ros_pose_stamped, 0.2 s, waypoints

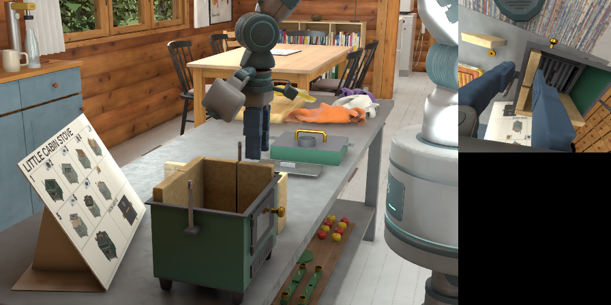R 491 139 242, 1 0 -100, 30 95 0, 36. Base. Camera 479 1291 590, 5 -96 -29, -100 -5 0
pose: {position: {x: 0.4912, y: 0.1392, z: 0.2423}, orientation: {x: 0.151, y: 0.988, z: 0.001, w: 0.006}}
gripper: {position: 0.0364}
base: {forward: 0.0000, left: 0.0000, turn_left: 0.000}

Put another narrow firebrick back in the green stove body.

pose: {position: {x: 0.5124, y: 0.1139, z: 0.2852}, orientation: {x: 0.151, y: 0.988, z: 0.001, w: 0.005}}
base: {forward: 0.0001, left: 0.0000, turn_left: 0.000}
